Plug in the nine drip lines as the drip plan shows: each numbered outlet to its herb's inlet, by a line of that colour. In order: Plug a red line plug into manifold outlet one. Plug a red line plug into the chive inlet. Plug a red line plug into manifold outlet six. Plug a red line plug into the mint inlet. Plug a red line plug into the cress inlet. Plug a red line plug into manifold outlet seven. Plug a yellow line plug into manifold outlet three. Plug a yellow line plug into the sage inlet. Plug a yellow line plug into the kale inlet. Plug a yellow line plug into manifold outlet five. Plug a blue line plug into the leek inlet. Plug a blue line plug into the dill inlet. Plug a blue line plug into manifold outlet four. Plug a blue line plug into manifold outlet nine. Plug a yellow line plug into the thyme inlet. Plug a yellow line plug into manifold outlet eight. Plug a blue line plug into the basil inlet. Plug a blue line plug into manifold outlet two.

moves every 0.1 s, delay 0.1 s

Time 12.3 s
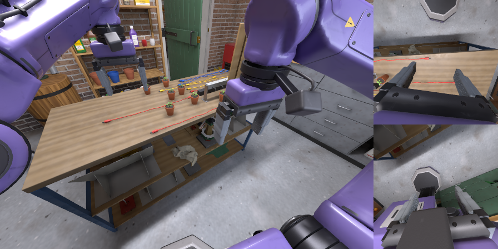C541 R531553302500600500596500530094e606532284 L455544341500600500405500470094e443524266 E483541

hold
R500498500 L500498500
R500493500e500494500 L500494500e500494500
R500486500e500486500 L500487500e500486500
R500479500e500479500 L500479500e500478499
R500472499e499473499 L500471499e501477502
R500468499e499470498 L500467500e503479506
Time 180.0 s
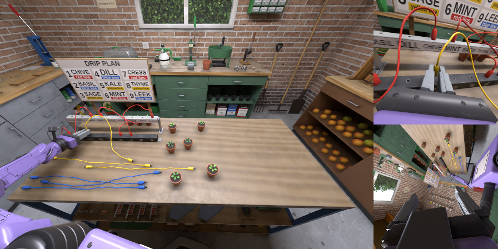C542 R604511269435551556463544418094e632561206 L351633384526526593596500473013e372582265 E515542

hold
hold
hold
hold
hold
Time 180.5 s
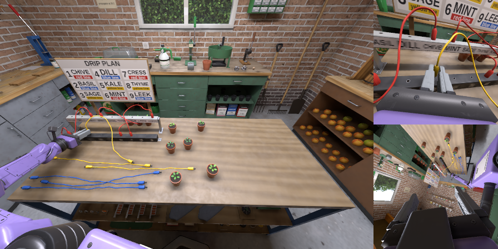C542 R604511269435551556463544418094e632561206 L351633384526526593596500473013e372582265 E515542

L500500499
L500502498
L500504497
L500506498
L500507499
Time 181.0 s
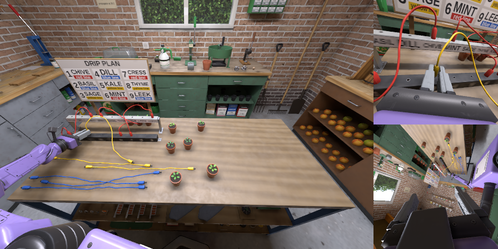C542 R604511269435551556463544418094e632561206 L351633383526526593596499473013e372582265 E515542

L500507500
L500506500
hold
hold
hold
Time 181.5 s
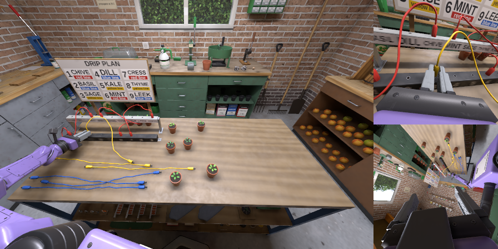C542 R604512269435551556463544418094e631561206 L351635384526525593596500474013e372582267 E515542

L500508500
L500512501498500501500
L500514501497500501500
L500516501
L500516501496500501500
L500511501
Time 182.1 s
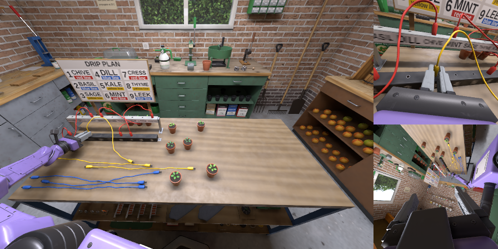C542 R604512269435550556463544418094e631561207 L351637384525526593597500474013e372582269 E515542

L500505500498500500500
L500499500499501500500
L500498500
hold
L500498500500500500500
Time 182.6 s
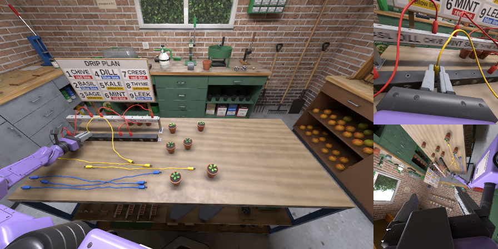C542 R604511269435551556463544418094e632561206 L351637383526526593596500473013e372582267 E515542

hold
hold
L500498500501499500516
hold
hold
L500500499500500500500
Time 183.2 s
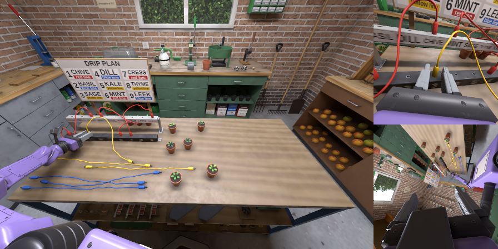C542 R604511269435551556463544418094e632560206 L351636383525526593597500474029e372582267 E515542

L499500494
L496497483
L491491469499496498500
L486480457498491497500
L488470455496484494500
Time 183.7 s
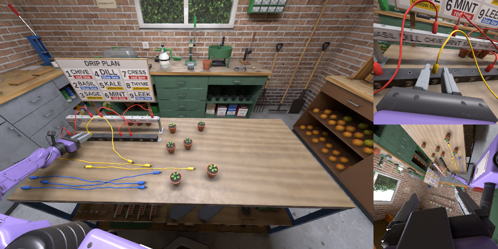C542 R604511269435551556463544418094e632560205 L350636379524526593597499475029e371584260 E515542

L495461460495477492500
L509461471495473490500
L522468481494471488500
L532478487493471485500
L538488489493472483500
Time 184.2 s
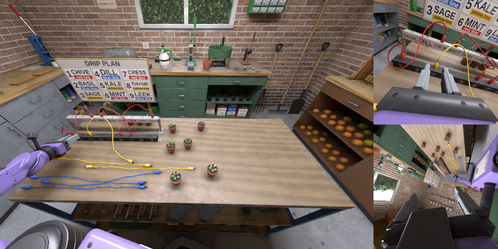C542 R604511269435551556463544418094e631561206 L350622364498531595599487507029e371576236 E515542

L541495489492473481500e502493492
L543500488491474480500e500497498
L545503487489476478500
L547505487487479476500
L549506487485482475500
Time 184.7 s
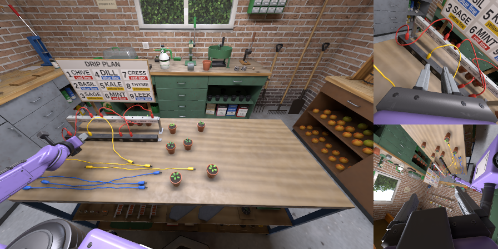C542 R604512269435551556463544418094e632561206 L366620359473546585582465545029e372573232 E515542

L550507487483486474500
L551507486480489474500
L552507486478493474500
L554506486476496475500
L554505486474499477500
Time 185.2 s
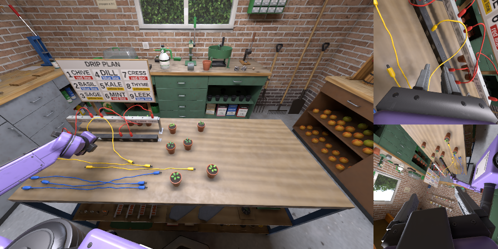C542 R604512269435551556463544418094e632561205 L387622353479573564555455570029e371571239 E515542

L555505486472502478500
L554505485471503480500
L553507484470504481500
L552509484470505483500
L546516485470505485500
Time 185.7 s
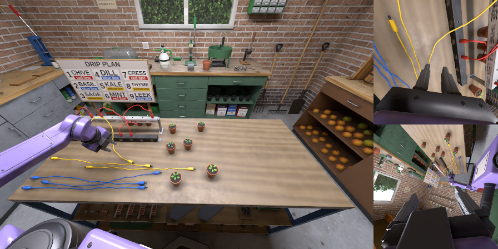C542 R604512269435551556463544418094e632561205 L409625347504595531544470585029e370573254 E515542

L535526488471505488500
L522532491475505491500
L511531494481504493500
L504522496488502496500
L501512498
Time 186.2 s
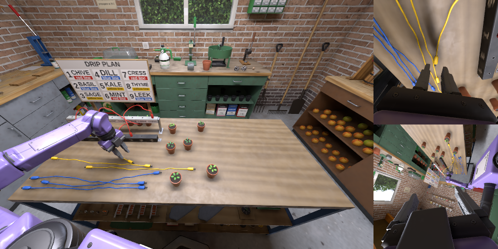C542 R604512269435551556463544418094e632561205 L422634342521597493548496588029e373575271 E515542

hold
hold
hold
L500501500
L501502500500500500491
L503511500501498499500
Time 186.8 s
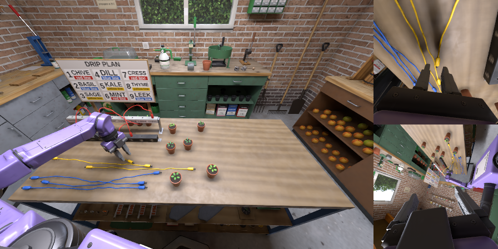C542 R604512269435551556463544418094e632561205 L422638341523597487548500588029e373576273 E515542

L506521501501496499500
L506528501
L504529501
L501525500
L500519500
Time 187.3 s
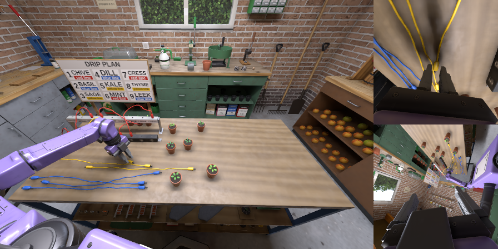C542 R604512269435551556463544418094e632561205 L424646341524596489545499589020e374577274 E515542

L499511500
hold
L500506500500500500479
hold
hold
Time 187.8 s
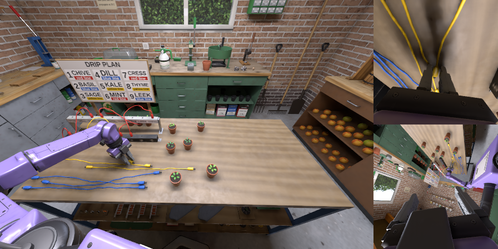C542 R604512269435550556463544418094e631561206 L424649342524597489545500590014e374577276 E515542

hold
hold
hold
L500498501
L500489501
L500477501
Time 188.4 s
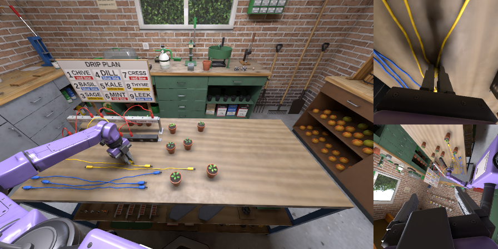C542 R604512269435550556463544418094e631561206 L424649342523597488544500590013e374577276 E515542

L500467500
L500472499
hold
L499495500
L499499500
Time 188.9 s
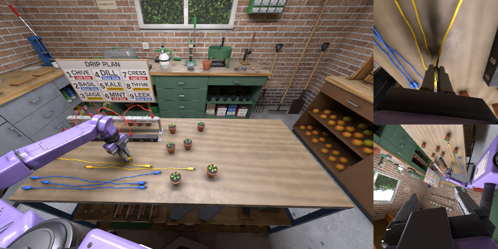C542 R604512269435551556463544418094e631561206 L424640341524597489545499589013e373576273 E515542

hold
R500500500
L501499500
L500494502504502501500
R500500500 L499486504510505502500
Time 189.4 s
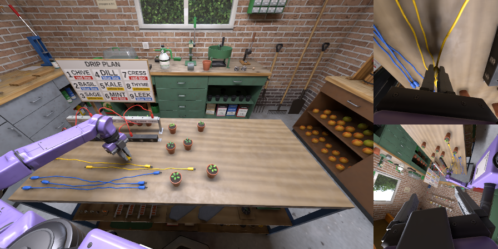C542 R604512269435551556463544418094e632561206 L424639341524596489545499589013e373576273 E515542

L495475508519508504500
L492466513526511505500
L486464521531512506500
L480466528533511507500
L475472534533510509500
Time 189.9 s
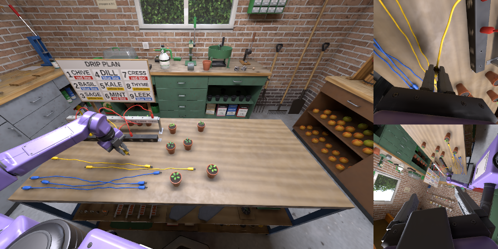C542 R604512269435551556463544418094e632561206 L421628347518597517557476579013e371575263 E515542

L471476537533509511500
L469478539533508514500
L468479539532506516500e499498482
L467479539531505519500
L467479539529505521500
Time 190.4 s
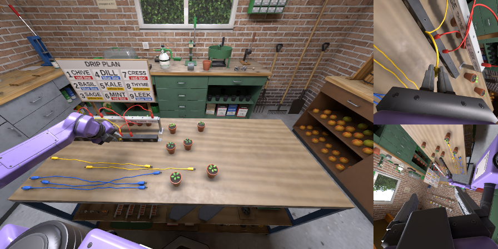C542 R604512269435551556463544418094e632561205 L410619360508584554570457557013e370575255 E515542

L467479538528505524500
L467479537526505526500
L467479536524505528500
L467479536522505529500
L469485539519505530500
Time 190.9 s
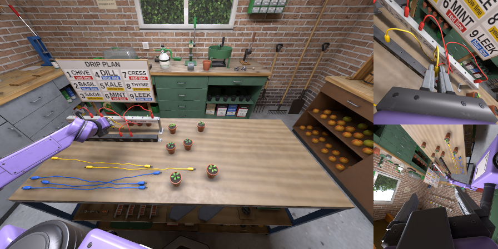C542 R604512269435551556463544418094e632561205 L396611376489557582587466535013e370575254 E515542

L472496544517505530500
L478509548514505526500
L483520550511505520500
L489521545507504512500
L492516536503502506500
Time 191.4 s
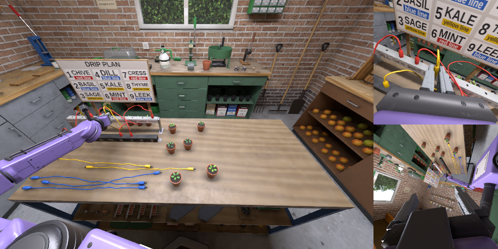C542 R604512269435551556463544418094e632561205 L386609394479529593597495523013e371577265 E515542

L495509523
L497504512
hold
hold
hold
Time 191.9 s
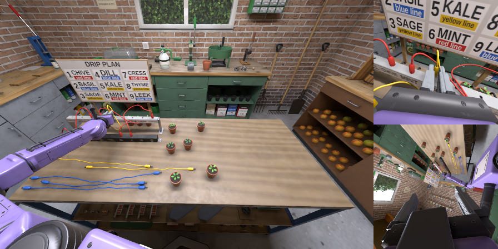C542 R604512269435551556463544418094e632561205 L383613404479526594598499521013e374577274 E515542

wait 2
L500501499
L500503498
L500505498
L500506498
L500508499
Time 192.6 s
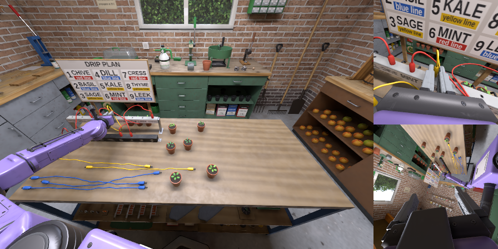C542 R604512269435551556463544418094e632561205 L383615404479526594598499522013e374577274 E515542

L500508500
hold
hold
L500505501499500500500
hold
